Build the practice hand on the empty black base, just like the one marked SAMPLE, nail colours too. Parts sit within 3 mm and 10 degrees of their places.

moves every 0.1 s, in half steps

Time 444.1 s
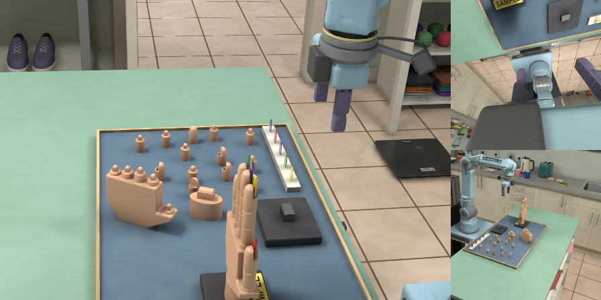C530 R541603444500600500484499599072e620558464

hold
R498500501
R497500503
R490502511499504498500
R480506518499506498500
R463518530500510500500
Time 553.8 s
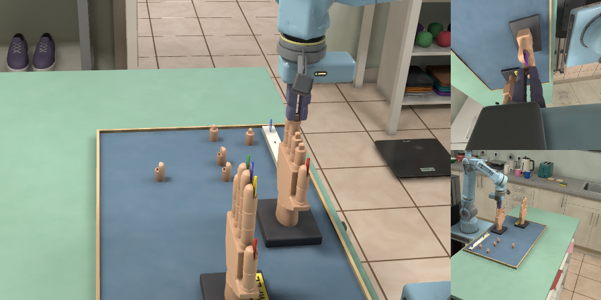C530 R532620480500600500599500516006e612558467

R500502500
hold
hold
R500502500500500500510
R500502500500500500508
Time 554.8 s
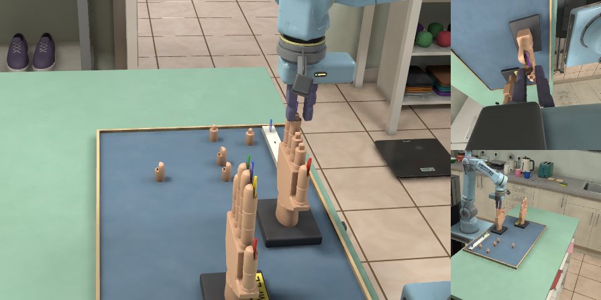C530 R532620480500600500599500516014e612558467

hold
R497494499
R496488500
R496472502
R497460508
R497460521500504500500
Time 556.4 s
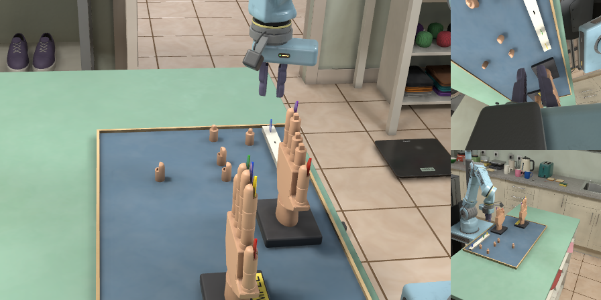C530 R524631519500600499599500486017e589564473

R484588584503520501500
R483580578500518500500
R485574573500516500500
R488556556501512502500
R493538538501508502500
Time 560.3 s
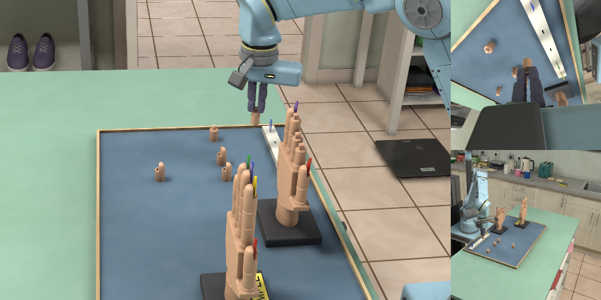C530 R521645535500600500598500480006e578569479

R516410416500486500500
R518410410499484498500
R518410410499484498500
R517412411500484500500
R518416410500484500500
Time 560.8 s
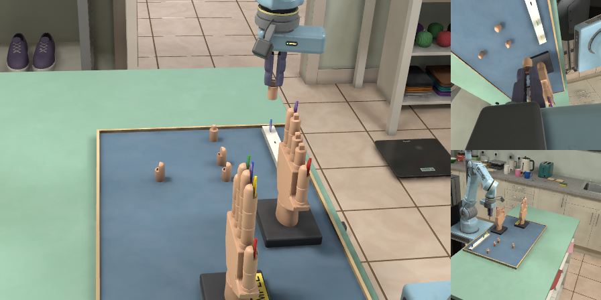C530 R526619510500600500600500495006e597561470

R518428410499486498500
R516438409499486498500
R515456412500484500500
R516474414500484500500
R516496424500486500500
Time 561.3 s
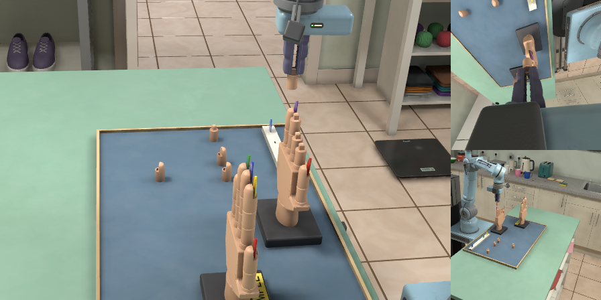C530 R531604486500600501600500509006e610559467

R513516437497490499500
R510526458498494501500
R504532474500496500500
R502526486
R501518493500498500500
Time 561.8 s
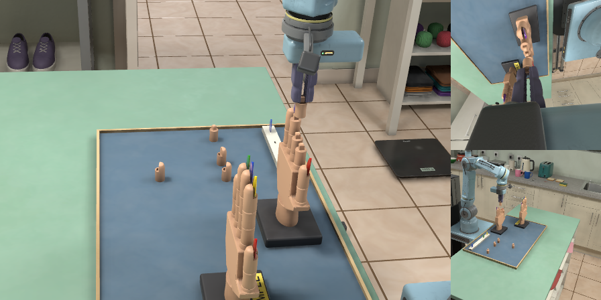C530 R533610475500600500599500515006e614558466

R501510497
R500506500
hold
R500502500
hold
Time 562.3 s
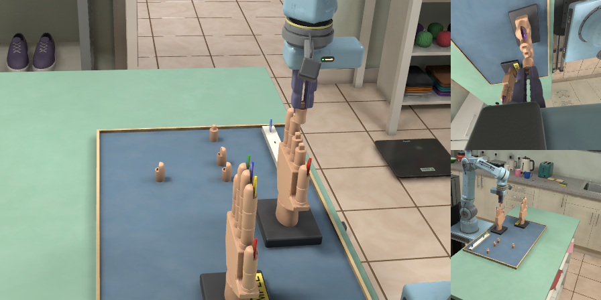C530 R533612475500600500599500516006e614558466

R500500500
hold
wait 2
R498508501
R499516503
R501520502
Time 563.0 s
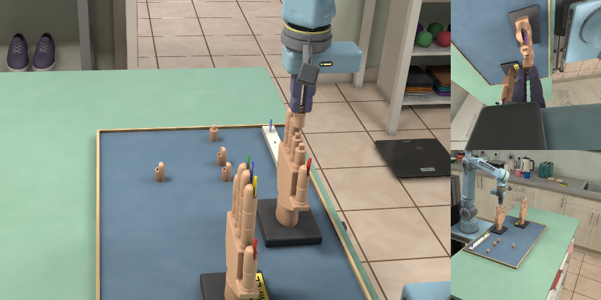C530 R533614475500600500599500516006e614558466

R502516499
R500514500
R500512500
R498514501
R498516501
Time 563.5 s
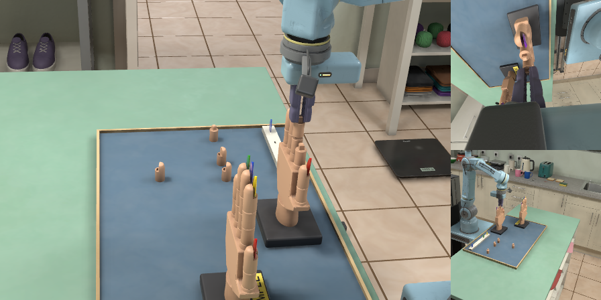C530 R533618475500600500599500516006e613558466

R500510500
hold
hold
hold
hold
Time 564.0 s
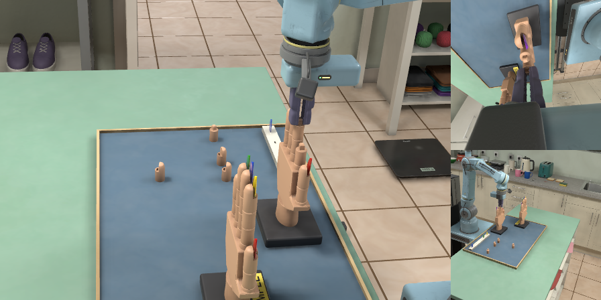C530 R533619475500600500599500516006e613558466

R500500500500498500510
R500500500500498500508
hold
hold
hold
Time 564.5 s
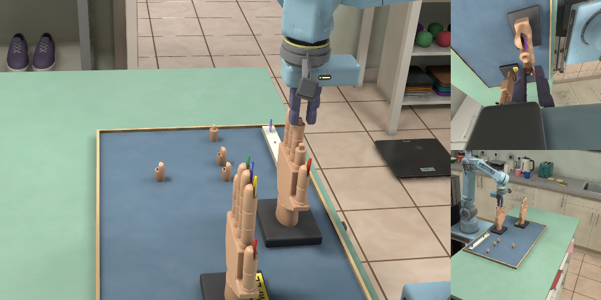C530 R533619475500600500599500517014e613558466

hold
R497494499
R496486500
R495476502
R495470509
R490478522500498500500
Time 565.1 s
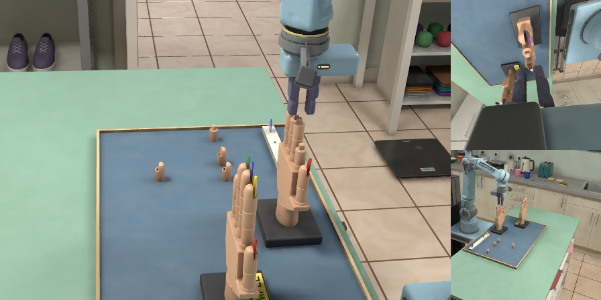C530 R532614476500600500599500517014e613558466

R485492533500494500500
R477498550500490500500
R470500564500488500503
R466502575500488500500
R463504578500486500500
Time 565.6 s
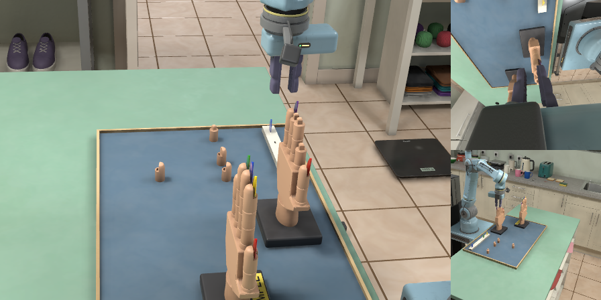C530 R525613490500600500597500525017e603560467

R463510583500486500500
R462522581500486500500
R463540583500486500500
R462558581501486502500
R462574581501486502500
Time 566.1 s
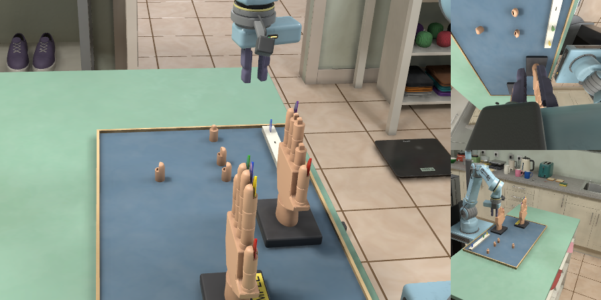C530 R515621513500600500592500538017e586565472

R464582580500486500500
R462588581500488500500
R462590581501488502500
R466584575501486502500
R471572566501488502500
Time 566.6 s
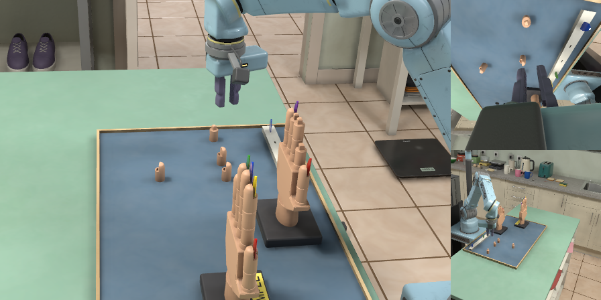C530 R506644534500600500587500550017e568576484

R476558553501492502500
R482542537500494500500
R489524520
R494514511
hold
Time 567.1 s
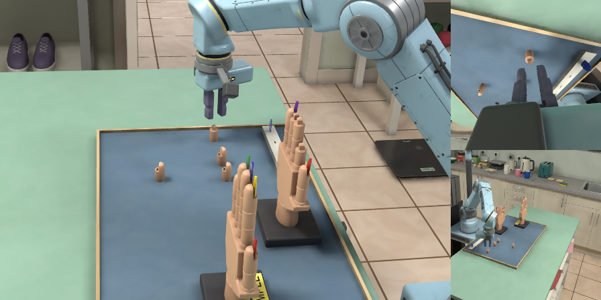C530 R502654543500600499584500554017e561583492

R498502501
hold
R500500500500498500500
hold
hold
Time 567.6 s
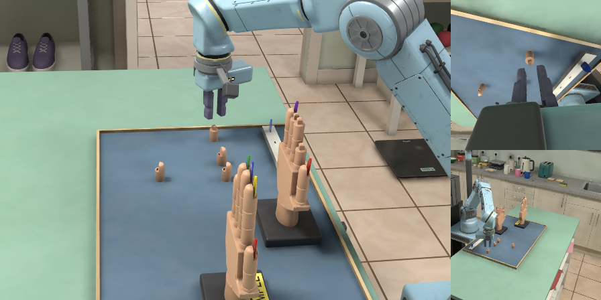C530 R502654544500600500584500555017e561583492

hold
R504510498
R506520499500502500500
R504526500
R503528501
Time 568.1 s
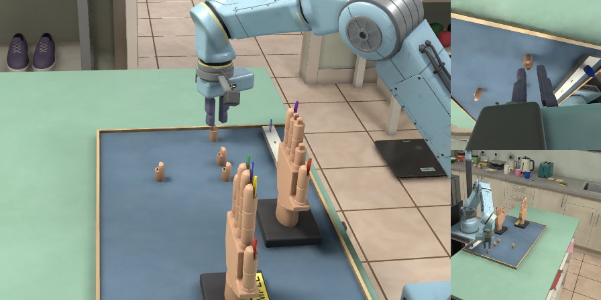C530 R503659544500600500584500554017e561584492

R503520501
R503510501
hold
hold
R500500500500500500483
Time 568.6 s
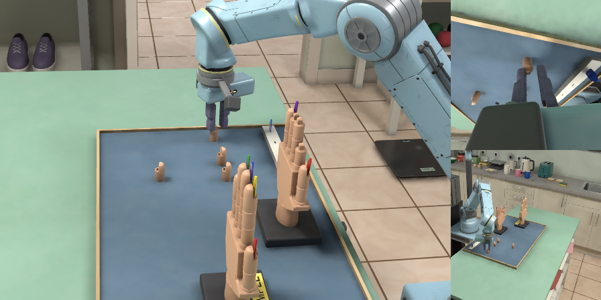C530 R503661544500600500584500554017e560584492

hold
hold
hold
hold
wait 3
R500498500
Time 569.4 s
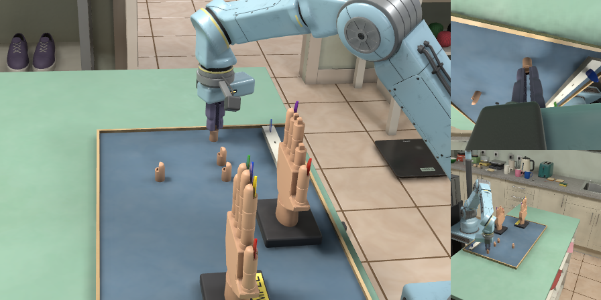C530 R503661544500600500584500554006e560584492

R500494500
R503486497
R505474491500502500500
R511456475500504500500
R517442461502506499500
